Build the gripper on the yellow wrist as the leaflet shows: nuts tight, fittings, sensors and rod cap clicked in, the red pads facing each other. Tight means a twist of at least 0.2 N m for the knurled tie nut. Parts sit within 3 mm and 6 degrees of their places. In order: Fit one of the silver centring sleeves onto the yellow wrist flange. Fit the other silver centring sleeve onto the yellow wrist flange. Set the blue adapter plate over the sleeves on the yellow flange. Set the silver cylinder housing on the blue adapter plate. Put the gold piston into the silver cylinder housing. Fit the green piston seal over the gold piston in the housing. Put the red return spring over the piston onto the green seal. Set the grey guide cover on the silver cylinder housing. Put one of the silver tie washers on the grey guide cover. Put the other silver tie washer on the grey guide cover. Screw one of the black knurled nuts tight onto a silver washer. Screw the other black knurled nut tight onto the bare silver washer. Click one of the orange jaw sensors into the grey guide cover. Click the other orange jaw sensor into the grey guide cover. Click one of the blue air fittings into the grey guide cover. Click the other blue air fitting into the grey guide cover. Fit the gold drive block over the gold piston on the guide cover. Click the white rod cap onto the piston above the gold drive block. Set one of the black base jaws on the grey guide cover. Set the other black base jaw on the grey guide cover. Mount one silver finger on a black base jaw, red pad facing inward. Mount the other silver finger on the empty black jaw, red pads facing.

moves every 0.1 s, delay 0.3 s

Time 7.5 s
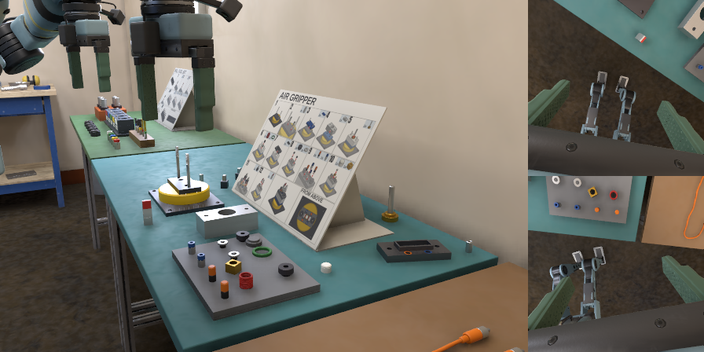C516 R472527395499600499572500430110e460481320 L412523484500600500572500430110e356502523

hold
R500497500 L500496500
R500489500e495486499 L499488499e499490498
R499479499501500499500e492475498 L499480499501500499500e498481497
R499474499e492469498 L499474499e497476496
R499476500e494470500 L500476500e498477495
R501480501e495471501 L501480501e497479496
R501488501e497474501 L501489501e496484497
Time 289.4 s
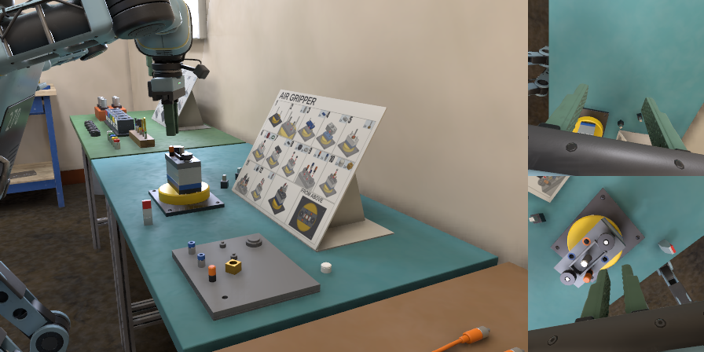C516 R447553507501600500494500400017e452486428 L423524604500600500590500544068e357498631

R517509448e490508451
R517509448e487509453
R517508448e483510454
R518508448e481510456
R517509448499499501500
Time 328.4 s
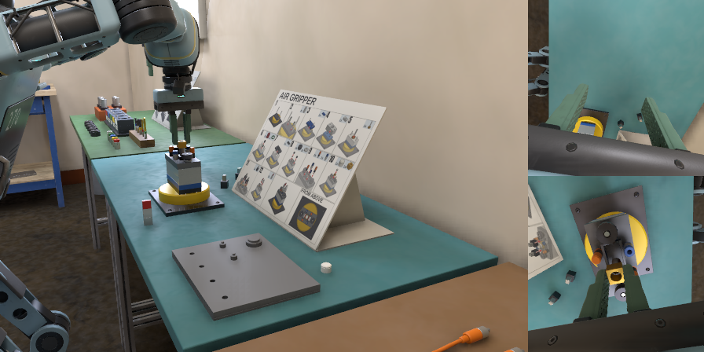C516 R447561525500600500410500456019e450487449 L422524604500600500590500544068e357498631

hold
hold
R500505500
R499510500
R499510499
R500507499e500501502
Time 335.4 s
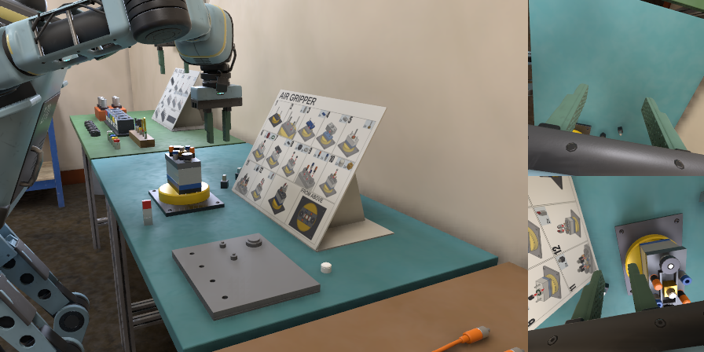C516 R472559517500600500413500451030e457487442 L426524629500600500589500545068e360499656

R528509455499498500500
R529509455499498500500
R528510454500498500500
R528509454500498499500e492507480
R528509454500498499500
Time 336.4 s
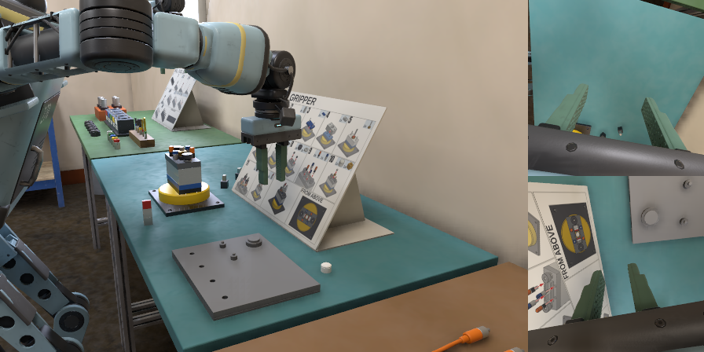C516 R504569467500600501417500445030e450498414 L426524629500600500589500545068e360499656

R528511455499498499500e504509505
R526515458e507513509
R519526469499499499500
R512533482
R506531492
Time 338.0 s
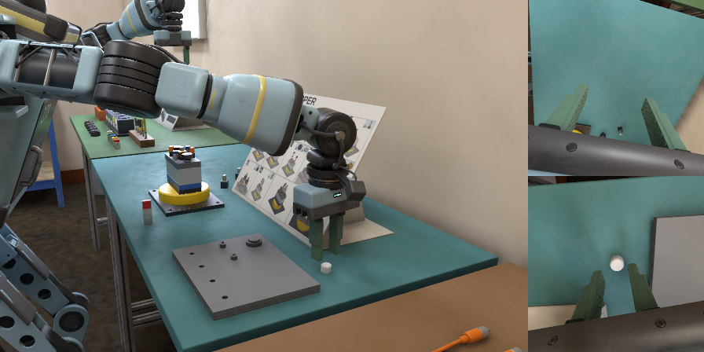C516 R526592432500600500419500441030e453514418 L426524629500600500589500545068e360499656

hold
R500500500
hold
R500500500500500500470
hold
hold
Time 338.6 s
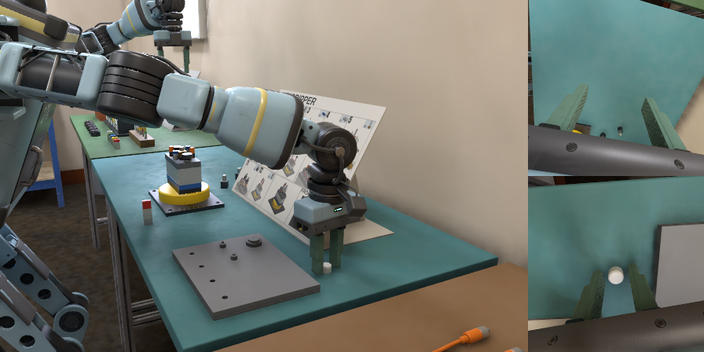C516 R526597431500600500420500441030e454517420 L426524629500600500589500545068e360499656

hold
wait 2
R500498500
R500491500
R499481501500498500500
R493472508500495500500e495477488
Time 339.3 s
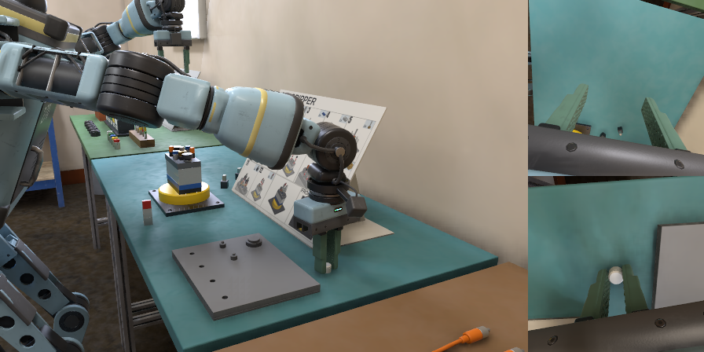C516 R526596431500600500420500441017e454517420 L426524629500600500589500545068e360499656

R487466517500492500500e491474483
R478469527500489500500e490479481
R471477535500487501500e488481483
R468481539500486501500
R467482541500485501500
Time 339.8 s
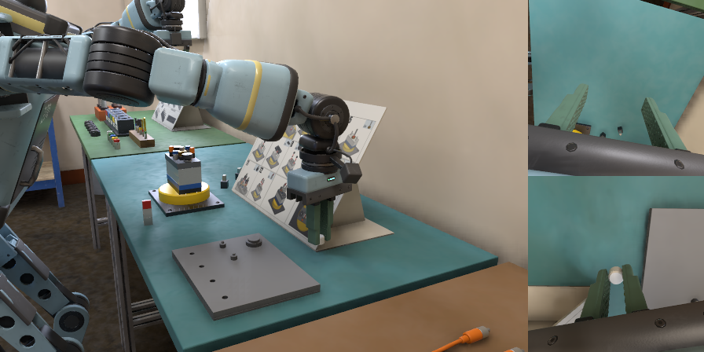C516 R520582438500600500427500432017e450507412 L426524629500600500589500545068e360499656

R467482541500484500500
R468482540500483500500
R468482540501482501500e500487503
R467482540500482501500
R468482540500482501500
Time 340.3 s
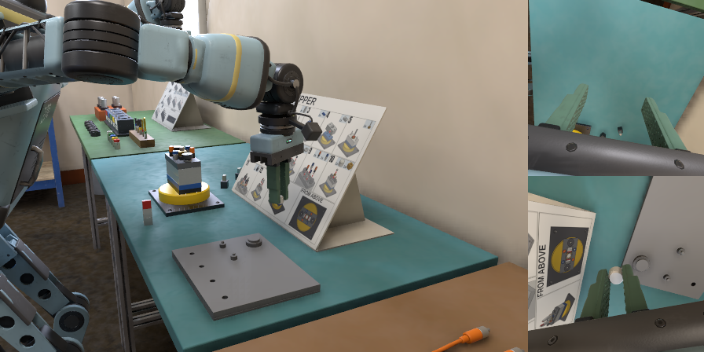C516 R504572457501600499447500415017e447501408 L426524629500600500589500545068e360499656

R468483540500482501500
R468482540500482500500
R467481541500481500500e508487517
R467481541500481501500e507484521
R467482540500482501500e508486523
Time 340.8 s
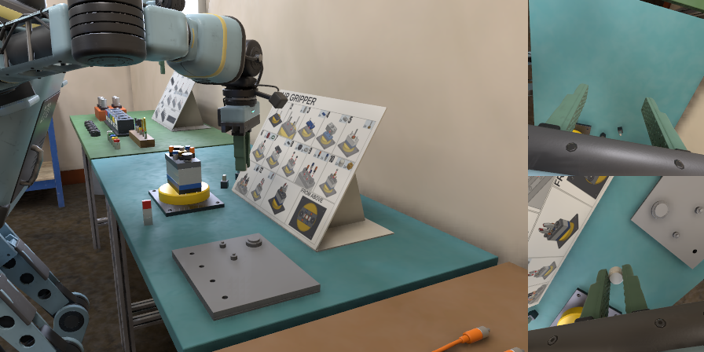C516 R486562479500600500479500402017e448495412 L426524629500600500589500545068e360498656

R467482540501483501500e508486527
R467481540501484500500
R468481540500484500500
R468482540500485500500
R468483540500486500500
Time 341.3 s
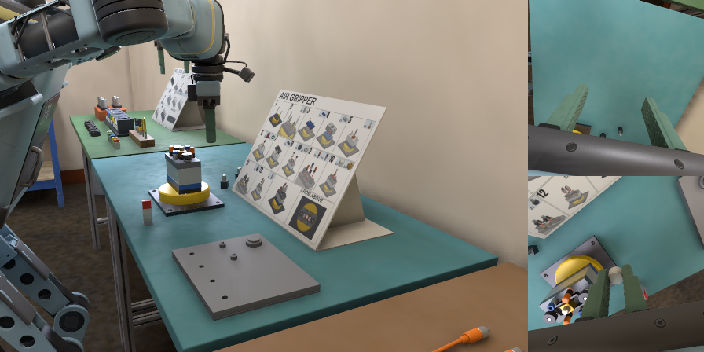C516 R468552501500600500514500401017e452488424 L426524629500600500589500545068e360499656

R468488538500487501500e503487536
R475506530501490501500
R485523519501492500500
R494528508
R499521502
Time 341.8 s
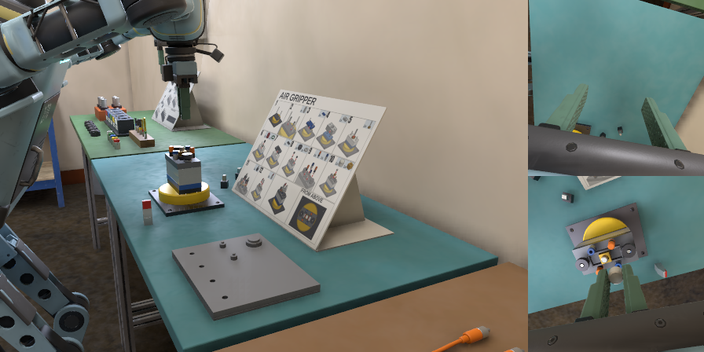C516 R450544522500600500539500408017e455481443 L426524629500600500589500545068e360499656

R500511500500500500500
hold
hold
hold
R501508499
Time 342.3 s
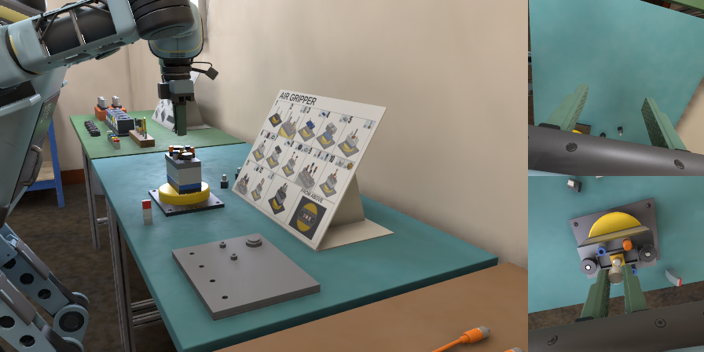C516 R447555525500600500544500410017e458485449 L426524629500600500589500545068e360499656

R501515498
R501517499
R501514499
R500510499
R500506500
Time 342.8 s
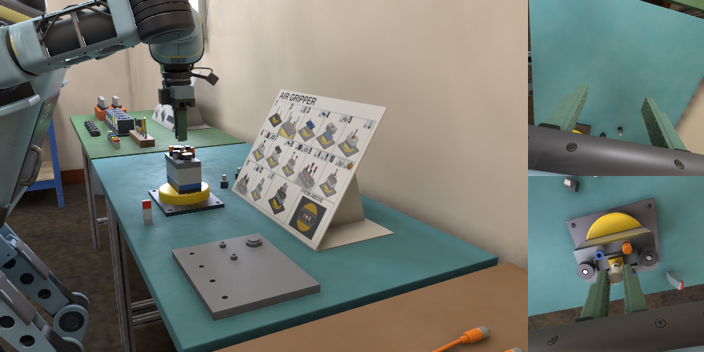C516 R447559525500600500544500410017e458487449 L426524629500600500589500545068e360499656

R500504500
hold
R500500500
hold
hold
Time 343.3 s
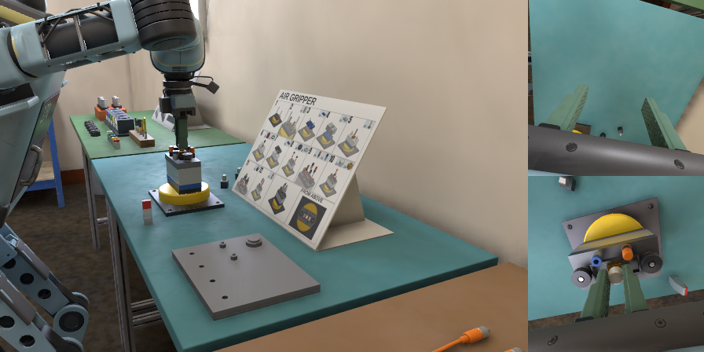C516 R448563525500600500544500410017e459490450 L426524629500600500589500545068e360499656

hold
R500503500
R500506500e500499501
R500507500
R500508500
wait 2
R501503499
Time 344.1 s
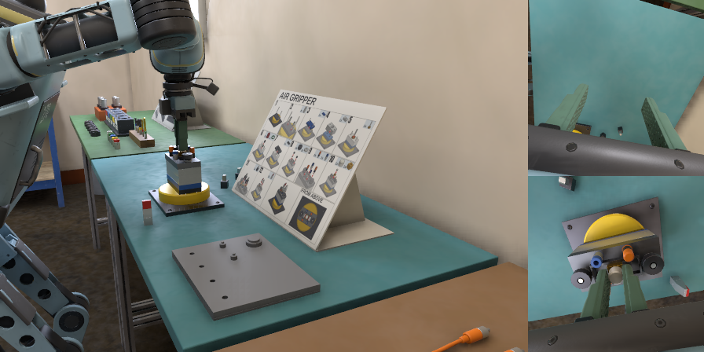C516 R447564525500600500544500410017e459490450 L425524629500600500589500545068e360499656

R501499499
R500498499
R500498500
R500498500
hold
hold
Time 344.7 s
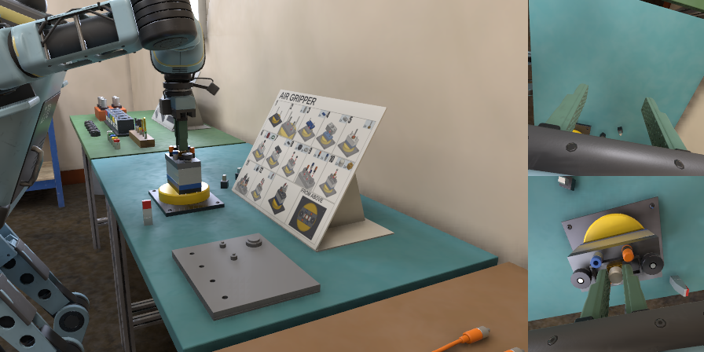C516 R448564525500600500544500410017e459490450 L426524629500600500589500545068e360499656

R500498500500500500514 L507507492500503500460
R500498500500500500506 L516514483500506500460
L524521475500510500460
R501499500 L529525469500514500469
R500493500 L532528466500516500500
R500484499 L532527466500518499500
